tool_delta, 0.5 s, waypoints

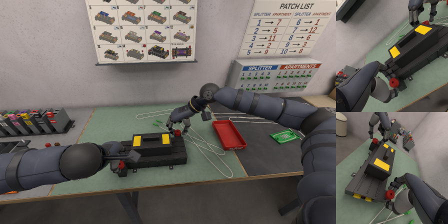R 46 449 421, 1 100 0, -99 1 11, 29, tips 17 25 124, 24 69 126, 6 68 126, -10 40 58, -22 40 53. L -173 448 262, -1 100 0, 9 0 -100, 28, tips 15 -26 124, 24 -69 125, 6 -68 125, -10 -41 57, -22 -40 52. Base. Head -20 39. Camera 519, 0 62 78, 100 0 0

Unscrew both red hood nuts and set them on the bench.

R501501500499501591502t499499500i500500500m500501500r500500504l501499503 L499500500500500591503t500502500i500500500m500499499r500500504l501501505 B500500500
